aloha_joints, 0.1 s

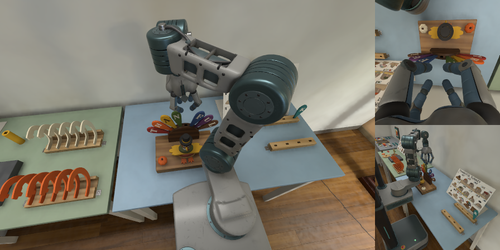R joints -5 -45 -14 111 64 83 -59, 431 106 303, 5 -12 -99, 70 71 -5, 41, tips 0 -30 158, 31 0 158, 0 30 158, -31 0 157. Torso joints 580. Base. Head -7 54. Camera 13 154 742, 58 -8 -81, -13 -99 0
[-0.085, -0.783, -0.249, 1.933, 1.114, 1.442, -1.032, 0.26, 0.000, -0.030, 0.158, 0.031, 0.000, 0.158, 0.000, 0.030, 0.158, -0.031, 0.000, 0.157, 0.580, 0.000, 0.000, 0.000, -0.130, 0.945]

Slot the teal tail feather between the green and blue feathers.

[0.021, -0.768, -0.335, 2.022, 1.062, 1.410, -1.098, 0.26, 0.000, -0.030, 0.158, 0.031, 0.000, 0.158, 0.000, 0.030, 0.158, -0.031, 0.000, 0.157, 0.580, 0.000, 0.000, 0.000, -0.130, 0.945]
